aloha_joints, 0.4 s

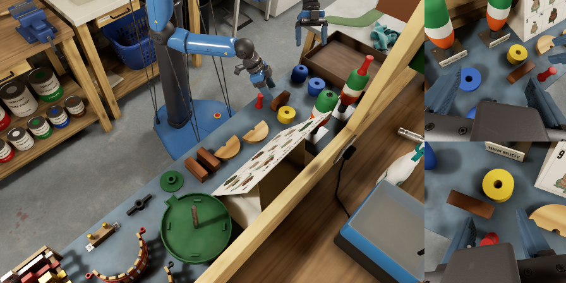R joints -14 -12 108 1 -62 -3, 473 -112 132, 54 16 -83, 29 -96 1, 60. L joints 9 2 105 47 -82 -62, 534 122 240, 42 -66 -62, -84 -54 0, 94. Torso joints 821. Base. Camera 712 -979 1013, -29 49 -82, 86 51 0
[0.151, 0.033, 1.826, 0.812, -1.440, -1.089, 1.00, -0.247, -0.207, 1.877, 0.022, -1.076, -0.050, 0.63, 0.821, 0.000, 0.000, 0.000]

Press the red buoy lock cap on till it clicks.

[0.150, 0.033, 1.825, 0.811, -1.439, -1.088, 1.00, -0.306, -0.394, 1.901, 0.020, -0.883, -0.048, 0.63, 0.821, 0.000, 0.000, 0.000]
